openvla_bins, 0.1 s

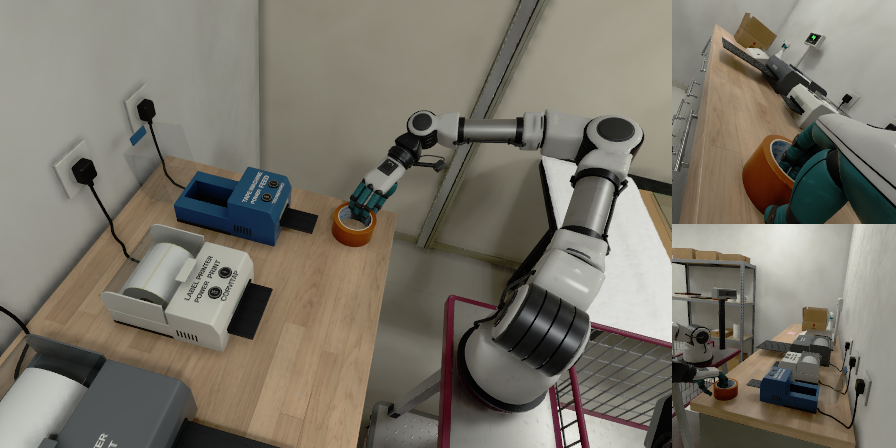R 79 -23 989, -36 79 50, -58 23 -78, 34, tips 15 23 124, 21 71 125, 4 72 126, -12 72 122. Camera 1620, 13 -66 -74

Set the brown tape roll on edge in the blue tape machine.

128 128 128 128 128 128 84 128 130 128 128 126 128 128 125 128 128 126 128
